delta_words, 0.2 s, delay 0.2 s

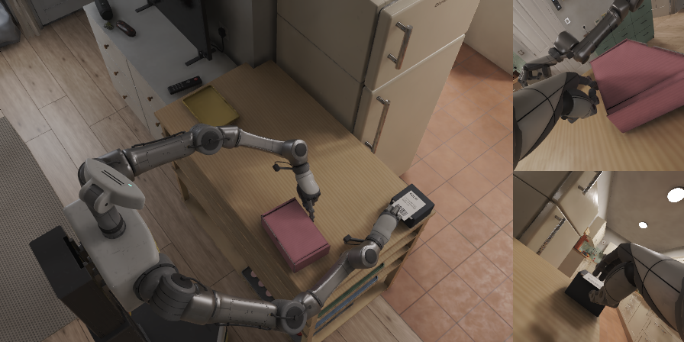R 449 1638 866, 46 68 57, 43 -73 53, 29, tips 15 28 134, 26 74 135, 7 74 136, -11 44 71. L 145 1687 940, -2 98 -17, -52 14 84, 0, tips 27 -85 102, 32 -118 131, 5 -43 71, -11 -40 63. Base. Camera 2549, -2 84 55, 100 2 0

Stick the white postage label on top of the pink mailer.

R right 9 down 4 away 7 close 3t500502500i500497500m500496499r500500500 L right 0t500500500i501499501m500500499r500500501 B500500500
